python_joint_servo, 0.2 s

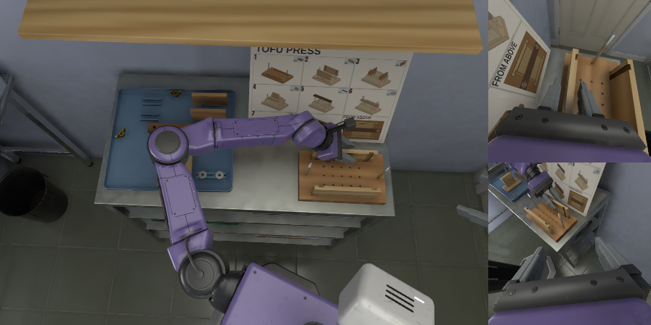R joints 137 74 55 105 121 74 -73, 506 -238 208, 22 73 -64, 96 -29 0, 94. L joints 98 51 77 108 95 42 -29, 545 53 69, 29 -67 -68, -92 -40 0, 34. Torso joints 668. Base. Camera 64 145 1048, 31 16 -94, 44 -90 -1
right.servo_j([2.385, 1.295, 0.954, 1.828, 2.111, 1.290, -1.277])
right.gripper.move(0.094)
left.servo_j([1.717, 0.881, 1.341, 1.877, 1.657, 0.737, -0.500])
left.gripper.move(0.034)
torso.move(0.668)
base.move(0.000, 0.000, 0.000)

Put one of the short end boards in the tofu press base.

pass
